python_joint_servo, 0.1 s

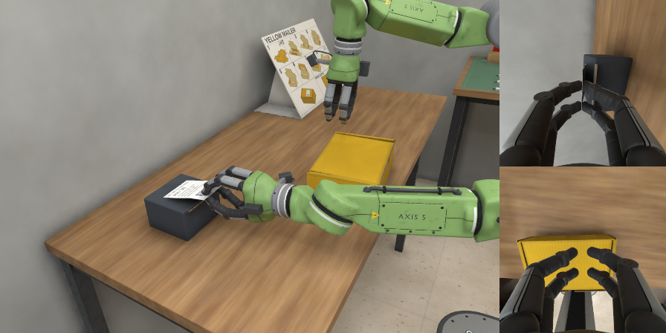R joints -20 3 83 19 134 127 -118, 555 -35 159, 7 0 -100, 5 -100 0, 13, tips 18 -15 146, 18 14 147, -18 15 146, -18 -15 147. L joints 18 1 15 72 76 -26 -65, 700 302 100, 98 -6 -17, -17 1 -99, 0, tips 18 4 146, 18 -7 146, -18 -7 146, -18 4 146. Torso joints 683. Base. Camera 308 828 512, 44 -76 -48, -88 -48 -5
right.servo_j([-0.341, 0.053, 1.447, 0.338, 2.335, 2.211, -2.066])
right.gripper.move(0.013)
right.move_thumb(0.018, -0.015, 0.146)
right.move_index(0.018, 0.014, 0.147)
right.move_middle(-0.018, 0.015, 0.146)
right.move_ring(-0.018, -0.015, 0.147)
left.servo_j([0.310, 0.023, 0.263, 1.253, 1.324, -0.454, -1.136])
left.gripper.move(0.000)
left.move_thumb(0.018, 0.004, 0.146)
left.move_index(0.018, -0.007, 0.146)
left.move_middle(-0.018, -0.007, 0.146)
left.move_ring(-0.018, 0.004, 0.146)
torso.move(0.683)
base.move(0.000, 0.000, 0.000)

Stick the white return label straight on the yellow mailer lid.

right.move_index(0.018, 0.015, 0.147)
right.move_ring(-0.018, -0.015, 0.146)
left.servo_j([0.290, -0.128, 0.503, 1.283, 0.952, -0.554, -0.702])
left.move_thumb(0.018, -0.010, 0.139)
left.move_index(0.018, 0.013, 0.136)
left.move_middle(-0.018, 0.011, 0.136)
left.move_ring(-0.018, -0.014, 0.136)
